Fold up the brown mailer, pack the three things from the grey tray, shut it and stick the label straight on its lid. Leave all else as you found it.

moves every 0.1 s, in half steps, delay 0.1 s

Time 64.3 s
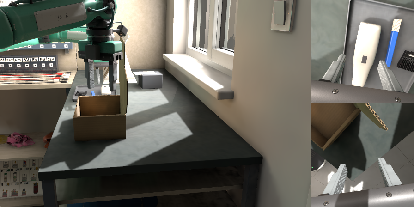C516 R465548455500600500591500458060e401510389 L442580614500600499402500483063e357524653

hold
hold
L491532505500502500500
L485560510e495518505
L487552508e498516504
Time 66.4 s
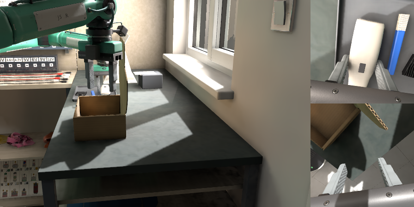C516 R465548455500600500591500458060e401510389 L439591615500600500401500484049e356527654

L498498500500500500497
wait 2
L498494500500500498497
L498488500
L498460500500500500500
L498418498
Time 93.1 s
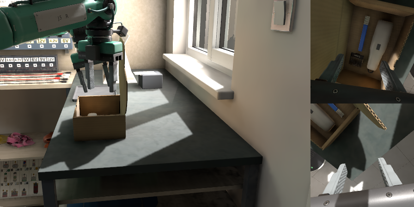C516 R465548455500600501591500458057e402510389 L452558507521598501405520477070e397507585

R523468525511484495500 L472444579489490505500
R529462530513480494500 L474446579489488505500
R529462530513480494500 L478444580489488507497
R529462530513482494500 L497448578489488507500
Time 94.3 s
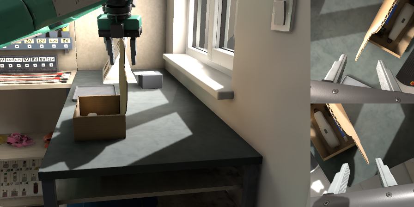C516 R479532468505598521599498487050e408507400 L464532550512598482412502453055e387503614

L498498500500500498497
L498500502
hold
hold
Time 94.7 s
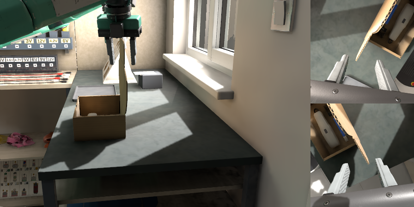C516 R479532468505598521599498487050e408507400 L464532550512598482412502453052e387504615

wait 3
R496496502
hold
hold
R498498502
R502518502 L500518500500500502500
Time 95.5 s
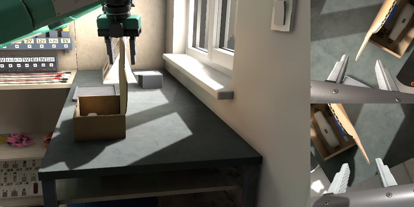C516 R479532468505598521599498487050e408507400 L464532550512598482412502453052e387504615

R508552503500500504500e509518505 L504552500500500504500e508522497
R508568503 L504568502500500504500
R502562502 L502560502
R496540500500502500460 L498540502500500500460
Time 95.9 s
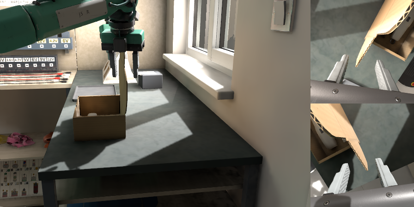C516 R481543468503598521599500487050e409510399 L465543550510598482412500453052e387507615

R496518500500502500460 L494518501500500500460
R496504502500500500460 L494506501500500500463
R494500501500498500471 L496500502
R492498501 L494500501
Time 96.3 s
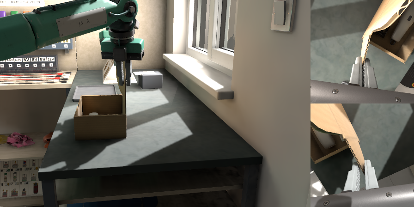C516 R480547468503598521599500486011e409514398 L465548550510598481412500453002e388511617

R490498501 L490500499
R488498499 L486500498
R484498500 L484500496
R482498502498510502500 L484500496502492500500
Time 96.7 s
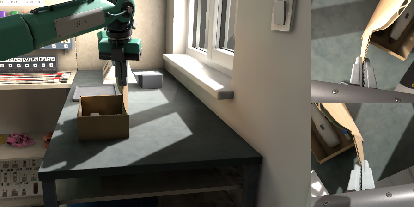C516 R478547468503598521599499487002e408514397 L463548550510598481412500453002e387511618

R481498504498522502500 L483498494500480502500
R481498506500530502500e497494496 L483500490500470502500
R481498508500534502500e495490495 L483500488500466500500
R483498508500536502500 L485500488500464500500e498484496
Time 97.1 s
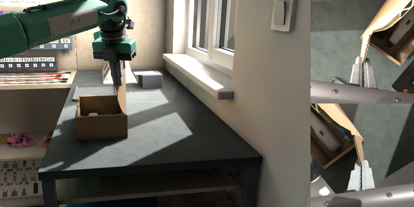C516 R475547468507598520595499470002e406513394 L460548548513598483421500439002e386510619

R483498510498536502500 L486498486500464500500
R480498512500538502500 L486500486500462500500
R478498511500536500500 L484500484500464498500
R480500512500536498500 L484500484500464496500
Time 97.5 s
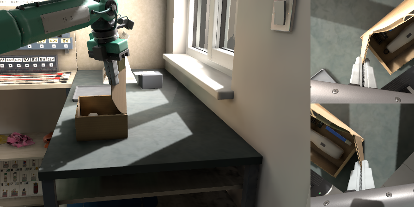C516 R472547470513598518583499444002e404512392 L457548546518598488441501419002e385507619

R480500512500536498500 L484502482500464496500
R480500514500536496500 L486502482499464494500
R478502513503536494500 L484504482499464492500e499482490
R478504513503536492500e494490497 L484504482499464490500
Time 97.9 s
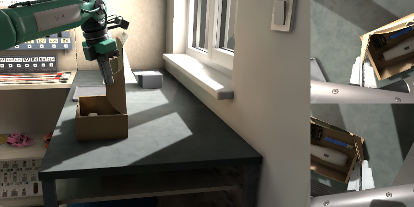C516 R468548472521597515564497424002e403511390 L455548542524597494466502406002e385504618

R476504513505534493500 L482506480499466488500
R478506513505532491500 L482508482497466488500
R478506513505532491500 L484508480498466486500
R480506514507532491500 L486508482496468485500
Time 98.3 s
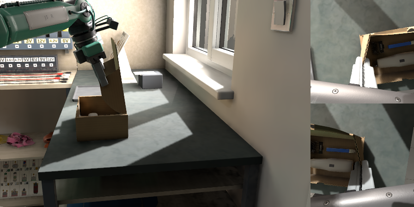C516 R464549475533594512542496409002e401509388 L451550538534594501492504400002e384500617

R480506514507532491500 L486508482496470485500
R480508514507532489500 L486510482494470485500
R480510514510530487500 L486512482494470483500e506490483
R480512512510526483500 L484514484494474479500
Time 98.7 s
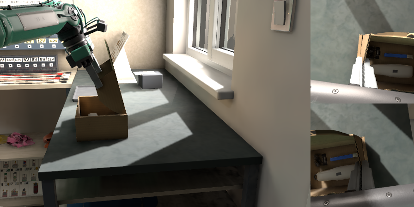C516 R460551477545589508518500402002e400509387 L449552534544590508517501401002e385498613

R479516510510520481500 L482518486495478475500
R479520506509514477500 L481522490497486471500
R478522499507506473500e490514485 L479526493502496470500
R478526497505500472500 L478528497504500470500
